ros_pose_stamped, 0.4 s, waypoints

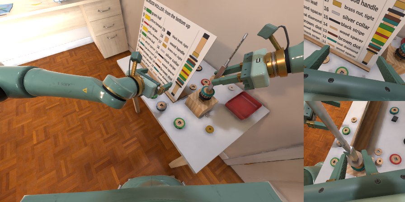R 479 -237 896, 36 61 -71, 86 -51 0, 35. L 538 -38 843, 66 -58 -47, -66 -75 0, 110. Base. Camera 217 -3 1184, 53 -2 -85, -5 -100 0
right_pose: {position: {x: 0.4787, y: -0.2366, z: 0.8957}, orientation: {x: -0.804, y: -0.455, z: -0.332, w: 0.190}}
right_gripper: {position: 0.0345}
left_pose: {position: {x: 0.5377, y: -0.0382, z: 0.8427}, orientation: {x: 0.801, y: -0.306, z: 0.482, w: 0.181}}
left_gripper: {position: 0.1100}
base: {forward: 0.0000, left: 0.0000, turn_left: 0.000}

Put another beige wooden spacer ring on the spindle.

right_pose: {position: {x: 0.4779, y: -0.2366, z: 0.8397}, orientation: {x: -0.803, y: -0.457, z: -0.333, w: 0.189}}
right_gripper: {position: 0.0246}
left_pose: {position: {x: 0.5384, y: -0.0381, z: 0.8423}, orientation: {x: 0.801, y: -0.305, z: 0.483, w: 0.182}}
base: {forward: -0.0001, left: -0.0003, turn_left: 0.001}
